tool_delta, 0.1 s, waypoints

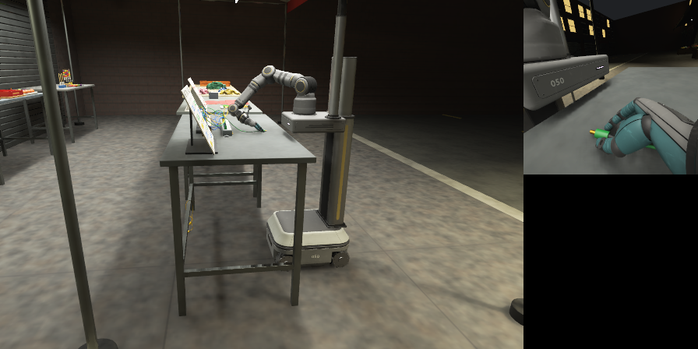R 9 373 2032, 74 64 21, 28 0 -96, 7, tips 14 26 105, 13 54 106, 5 36 62. Base. Camera 1203, 1 31 95, 100 -2 0

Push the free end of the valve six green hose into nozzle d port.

R500499501499500501493t499505500i500492499m501500498 B500500500
